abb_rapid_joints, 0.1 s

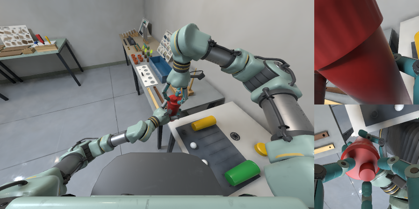R joints 91 25 -73 105 146 -135 -23, 457 -85 1095, -1 1 -100, -90 44 1, 42, tips 0 -29 146, 25 14 147, -26 15 146. L joints 35 22 -68 119 153 49 -50, 495 -97 985, 71 -69 -13, -70 -72 0, 43, tips 0 36 146, 21 -14 144, -23 -15 145. Torso joints 410. Base. Head 0 48. Camera 105 0 1443, 67 0 -75, 0 -100 0
T_ROB_R: MoveAbsJ [91.1,25.0,-72.8,105.2,146.4,-134.8,-22.5], vmax, fine, tool0;
T_ROB_R: g_MoveTo 42.1;
T_ROB_R: Set_thumb [0.0,-28.7,146.4];
T_ROB_R: Set_index [24.8,13.9,146.5];
T_ROB_R: Set_middle [-25.8,15.3,146.4];
T_ROB_L: MoveAbsJ [34.8,22.1,-67.9,118.9,153.2,49.3,-49.8], vmax, fine, tool0;
T_ROB_L: g_MoveTo 42.9;
T_ROB_L: Set_thumb [0.0,36.2,145.9];
T_ROB_L: Set_index [20.9,-14.1,144.2];
T_ROB_L: Set_middle [-22.6,-14.7,144.5];
Set_torso [410.1];
Set_base [0.0,0.0,0.0];
Set_head [0.0,48.0];

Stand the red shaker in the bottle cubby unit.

T_ROB_R: g_MoveTo 44.3;
T_ROB_R: Set_thumb [0.0,-29.9,146.4];
T_ROB_R: Set_index [26.1,14.4,146.5];
T_ROB_R: Set_middle [-26.1,14.8,146.4];
T_ROB_L: MoveAbsJ [34.8,22.1,-67.9,118.9,153.3,49.3,-49.8], vmax, fine, tool0;
T_ROB_L: g_MoveTo 28.2;
T_ROB_L: Set_thumb [0.0,29.4,144.6];
T_ROB_L: Set_index [19.4,-10.9,143.7];
T_ROB_L: Set_middle [-19.6,-11.7,143.5];
Set_base [0.2,0.1,0.0];
Set_head [0.1,48.0];
